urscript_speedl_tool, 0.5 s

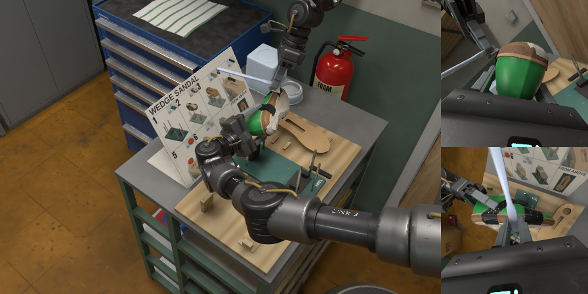R 155 760 935, -32 93 -21, 9 25 97, 17. L 119 837 859, 72 1 69, 40 81 -43, 74. Base. Camera 1096, 0 74 67, 100 0 0

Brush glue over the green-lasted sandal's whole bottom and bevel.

speedl(in_tool([0.003, -0.025, 0.048, 0.00, 0.00, 0.01]), a=5) # right
rq_move(255) # right
speedl(in_tool([0.000, 0.000, 0.000, 0.00, 0.00, 0.00]), a=5) # left
rq_move(104) # left
set_base([0.000, 0.000, 0.000])
